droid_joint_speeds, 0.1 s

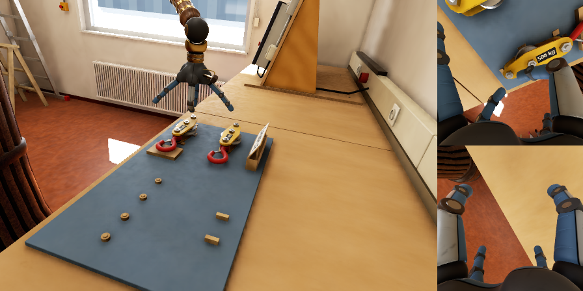R joints 1 98 86 119 82 90 139, 353 -669 1252, 1 -1 -100, 17 -99 1, 195, tips 0 -110 179, 109 0 179, 0 109 179, -109 0 179. L joints 64 100 -116 120 -94 63 -30, 556 354 1052, -1 1 -100, 9 -100 -1, 40, tips 0 31 164, 146 0 157, 0 -28 163, -146 0 157. Torso joints 490. Base. Camera 771 -603 1416, -9 88 -47, 99 15 8

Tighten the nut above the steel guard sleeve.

[0.00, 0.00, 0.00, 0.00, 0.00, 0.00, 0.00, 0.00, 0.000, 0.000, 0.000, 0.000, 0.000, 0.000, 0.000, 0.000, 0.000, 0.000, 0.000, 0.000, 0.00, -0.02, 0.02, -0.01, 0.01, 0.02, 0.70, 0.82, 0.000, 0.033, 0.017, -0.010, 0.000, 0.010, 0.000, 0.025, -0.015, 0.016, 0.000, 0.012, 0.000, 0.000, 0.000, 0.00]
